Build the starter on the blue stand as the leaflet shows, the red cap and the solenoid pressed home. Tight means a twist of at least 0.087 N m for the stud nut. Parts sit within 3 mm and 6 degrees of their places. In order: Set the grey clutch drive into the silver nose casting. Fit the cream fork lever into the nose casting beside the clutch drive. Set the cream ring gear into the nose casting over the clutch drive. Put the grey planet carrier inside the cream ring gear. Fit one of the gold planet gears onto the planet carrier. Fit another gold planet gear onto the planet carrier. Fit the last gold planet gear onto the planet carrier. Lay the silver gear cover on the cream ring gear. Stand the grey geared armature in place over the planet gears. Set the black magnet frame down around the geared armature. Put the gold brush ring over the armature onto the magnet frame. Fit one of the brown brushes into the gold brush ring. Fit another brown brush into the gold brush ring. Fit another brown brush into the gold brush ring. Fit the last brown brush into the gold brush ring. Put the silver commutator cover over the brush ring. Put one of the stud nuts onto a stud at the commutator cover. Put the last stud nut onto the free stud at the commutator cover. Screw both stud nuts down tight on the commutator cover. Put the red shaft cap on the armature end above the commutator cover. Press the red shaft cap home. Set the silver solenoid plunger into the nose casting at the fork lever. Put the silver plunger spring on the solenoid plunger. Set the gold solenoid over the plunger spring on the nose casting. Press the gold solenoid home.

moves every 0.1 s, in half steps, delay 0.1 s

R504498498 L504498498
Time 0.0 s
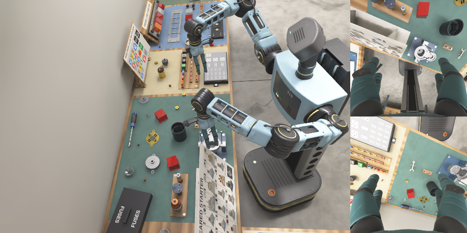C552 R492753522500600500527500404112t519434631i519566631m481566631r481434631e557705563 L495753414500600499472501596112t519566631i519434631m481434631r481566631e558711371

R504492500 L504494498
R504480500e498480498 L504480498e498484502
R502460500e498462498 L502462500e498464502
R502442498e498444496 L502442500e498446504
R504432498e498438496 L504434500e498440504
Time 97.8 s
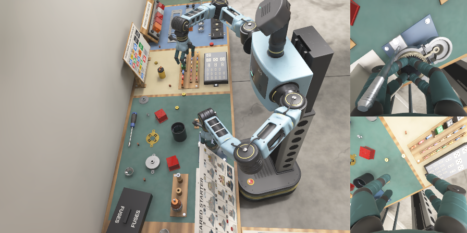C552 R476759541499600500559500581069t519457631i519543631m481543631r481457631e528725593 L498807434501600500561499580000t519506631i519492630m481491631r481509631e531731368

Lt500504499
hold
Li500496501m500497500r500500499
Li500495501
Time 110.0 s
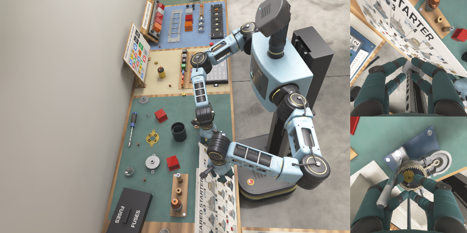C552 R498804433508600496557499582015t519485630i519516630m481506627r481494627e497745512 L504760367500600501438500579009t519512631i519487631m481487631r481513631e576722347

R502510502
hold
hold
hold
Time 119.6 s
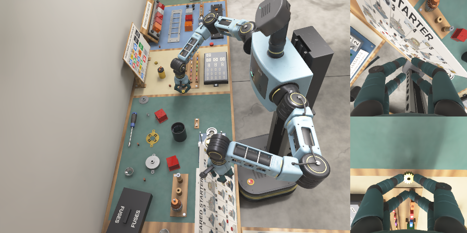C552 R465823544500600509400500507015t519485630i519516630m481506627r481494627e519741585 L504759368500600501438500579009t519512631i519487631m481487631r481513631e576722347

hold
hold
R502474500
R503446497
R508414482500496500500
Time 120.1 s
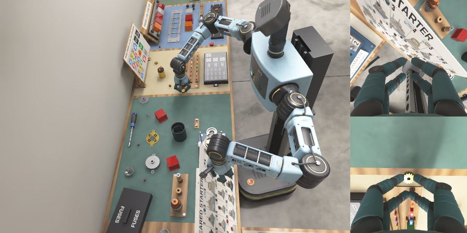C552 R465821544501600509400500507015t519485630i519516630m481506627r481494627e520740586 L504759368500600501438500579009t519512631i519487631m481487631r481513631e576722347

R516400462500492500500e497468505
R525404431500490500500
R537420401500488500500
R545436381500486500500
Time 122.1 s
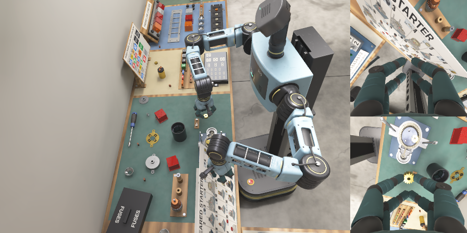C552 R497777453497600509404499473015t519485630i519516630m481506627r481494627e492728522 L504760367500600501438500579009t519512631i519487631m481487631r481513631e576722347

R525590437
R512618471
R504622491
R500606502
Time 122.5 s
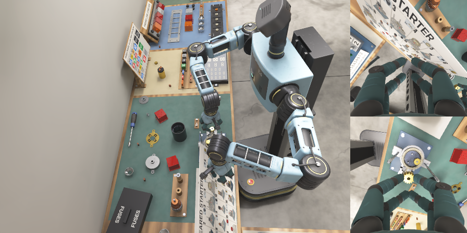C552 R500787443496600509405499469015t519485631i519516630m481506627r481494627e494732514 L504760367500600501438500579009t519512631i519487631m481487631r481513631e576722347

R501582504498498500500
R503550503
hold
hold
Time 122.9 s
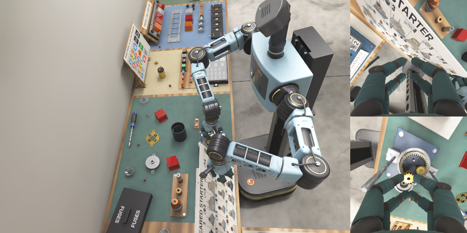C552 R500801442496600509405499468015t519485631i519516630m481506627r481494627e495738514 L504760367500600501438500579009t519512631i519487631m481487631r481513631e576722347

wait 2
R500500502
hold
R500502502
R502504502
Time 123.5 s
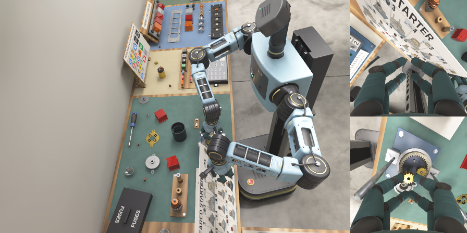C552 R500803442496600508405499468015t519485631i519516630m481506627r481494627e495739514 L504760367500600501438500579009t519512631i519487631m481487631r481513631e576722347

R503508503
R503510503
R503510503
R500510502
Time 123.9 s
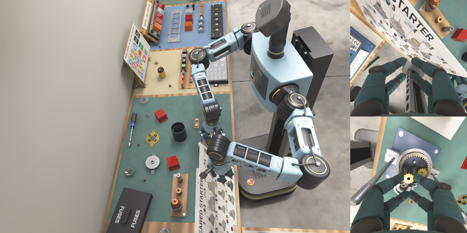C552 R500804442496600508405499468015t519485631i519516630m481506627r481494627e495739514 L504760367500600501438500579009t519512631i519487631m481487631r481513631e576722347

R500510502498500498500
R500510502
R501508504
hold
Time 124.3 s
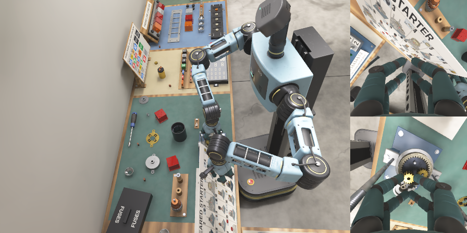C552 R500806442497600508405499468015t519485631i519516630m481506627r481494627e495740514 L504760367500600501438500579009t519512631i519487631m481487631r481513631e576722347

hold
hold
Rt500510496i500483493m500492496r500508496
Rt500503499i500494498m500497499r500503499
Rt500499500i500501500m500501500r500499500
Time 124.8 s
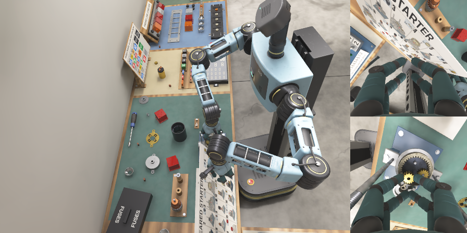C552 R500806443497600507405499468015t519485631i519516630m481506627r481494627e495741514 L504760367500600501438500579009t519512631i519487631m481487631r481513631e576722347

Rt500497500i500503500m500503500r500497500
R502500502t500495500i500504500m500504500r500496500
hold
hold
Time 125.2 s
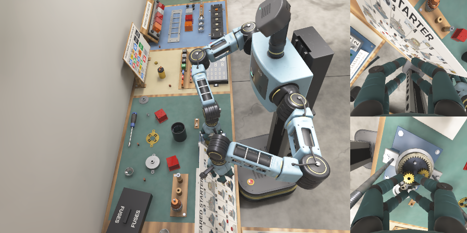C552 R500806442497600507405499468019t519483630i519518630m481509627r481491627e495741514 L504760367500600501438500579009t519512631i519487631m481487631r481513631e576722347

Rt500496501i500503500
R500498502i500504500
R500484502t500496501
R500464502
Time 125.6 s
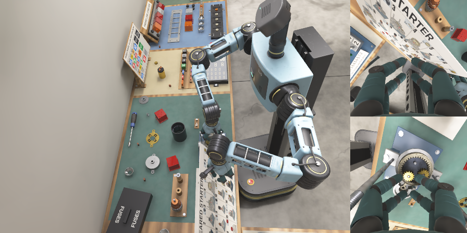C552 R500806442497600507405499468023t519481630i519520630m481510627r481489627e495741514 L504760367500600501438500579009t519512631i519487631m481487631r481513631e576722347

R503430503t500499501i500499501m500503501r500497501
R503402503t500501500m500507502r500493502
R503384503m500508503r500492503
R502380502m500507503r500493503
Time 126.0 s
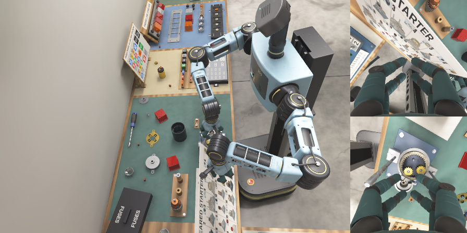C552 R500797442497600507405499468027t519478631i519521631m481512628r481487628e495737515 L504760367500600501438500579009t519512631i519487631m481487631r481513631e576722347

R502394502m500505502r500495502
R502418502m500504501
R503448503
hold
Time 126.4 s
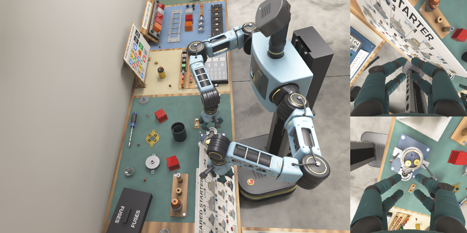C552 R500779442497600507405499468025t519479631i519521631m481520631r481480631e494728515 L504760367500600501438500579009t519512631i519487631m481487631r481513631e576722347

Rr500499500
hold
hold
hold
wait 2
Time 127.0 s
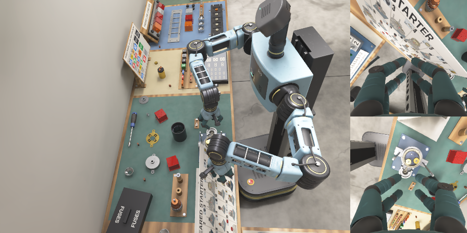C552 R500777443497600507405499468025t519479631i519521631m481521631r481479631e494727515 L504760367500600501438500579009t519512631i519487631m481487631r481513631e576722347

R501498504
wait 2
B501497500
B505487500
B511474500
R498500511500500500500 B517460499
B522450499
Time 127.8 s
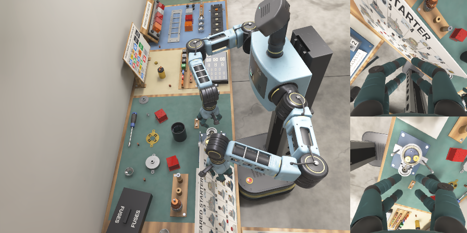C552 R497777448496600508405499468025t519479631i519521631m481521631r481479631e488727524 L501760372500600501438499579009t519512631i519487631m481487631r481513631e570721356

B525444499
B525442499
B524444499
B521450499
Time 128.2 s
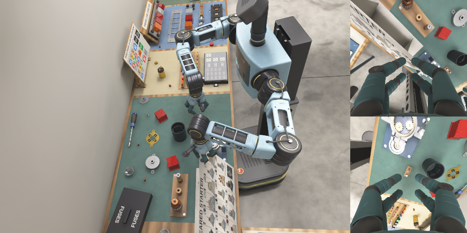C552 R482777471497600508405499468025t519479631i519521631m481521631r481479631e475727545 L485760395501600500439500579009t519512631i519487631m481487631r481513631e556722377

B518459499
B512471499
B506485500
hold
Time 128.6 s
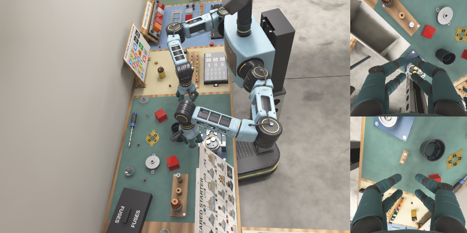C552 R474777485497600507405499468025t519479631i519521631m481521631r481479631e468727555 L477759409500600500439500579009t519512631i519487631m481487631r481513631e549722388

hold
hold
hold
hold
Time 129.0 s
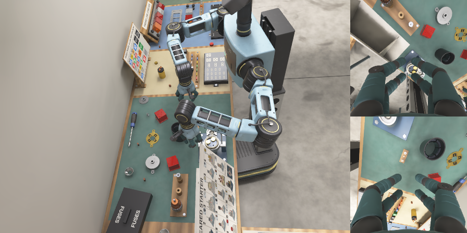C552 R474777484496600508405499468025t519479631i519521631m481521631r481479631e467727556 L478760408500600501439499579009t519512631i519487631m481487631r481513631e549722389

hold
hold
hold
hold
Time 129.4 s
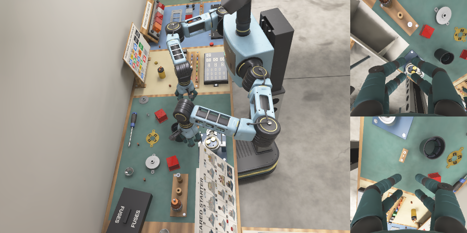C552 R473777485497600508405499468025t519479631i519521631m481521631r481479631e467727557 L476759410500600501439500579009t519512631i519487631m481487631r481513631e549722389

hold
hold
hold
hold
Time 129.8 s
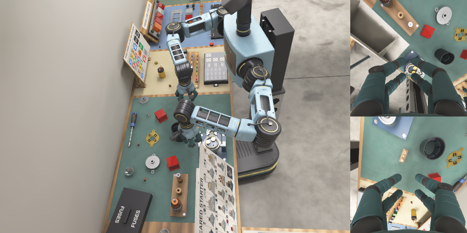C552 R474777485497600508405499468025t519479631i519521631m481521631r481479631e467727557 L477760409500600501439500579009t519512631i519487631m481487631r481513631e549722389

R493500524500524500500t500496500i500504500m500504500r500496500
R484502547498548500500
R475504567498570500500i500504500
R471506579498582500500r500498500
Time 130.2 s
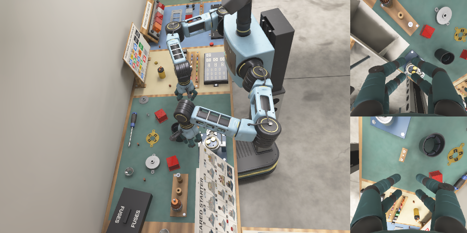C552 R473777487497600508403499477030t519476631i519523631m481523631r481477631e467727559 L477760409500600501439500579009t519512631i519487631m481487631r481513631e549722389

R470506581500586498500
R470506583500588498500
R470504581500588500500
R470504583500588500500
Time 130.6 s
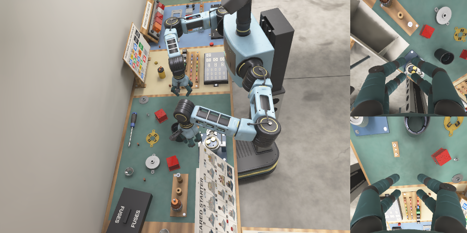C552 R468778499501600507403500522034t519475631i519525631m481525631r481475631e465729572 L477760409500600501439500579009t519512631i519487631m481487631r481513631e549722389

R472506582500586500500
R472506582498586500500
R470506583499586502500
R470504581500588502500
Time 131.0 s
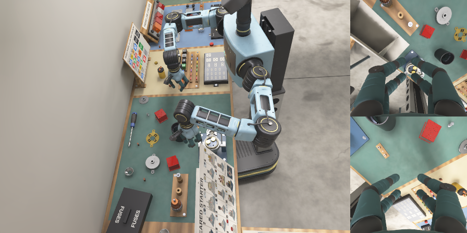C552 R463779512504600505424500565034t519475631i519525631m481525631r481475631e466730585 L477760409500600501439500579009t519512631i519487631m481487631r481513631e549722389

R470504583500588500500
R472506582500588500500
R470506583500588500500
R470506583500588502500
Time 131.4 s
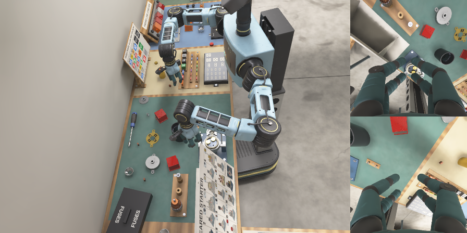C552 R458780525505600502463500593034t519475631i519525631m481525631r481475631e470731598 L477760409500600501439500579009t519512631i519487631m481487631r481513631e549722389

R470504583500588502500
R471506581500586502500
R472506582500586502500
R470506583502586501500
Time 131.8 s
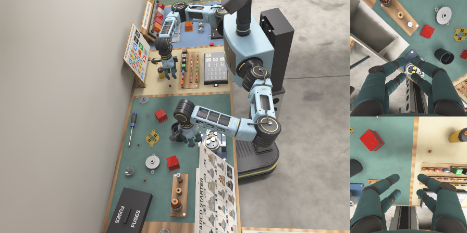C552 R453781537505600499510500599034t519475631i519525631m481525631r481475631e476732610 L477760409500600501439500579009t519512631i519487631m481487631r481513631e549722389

R470506583502588501500
R470504581502588501500
R471504581500588502500
R471504581500586502500
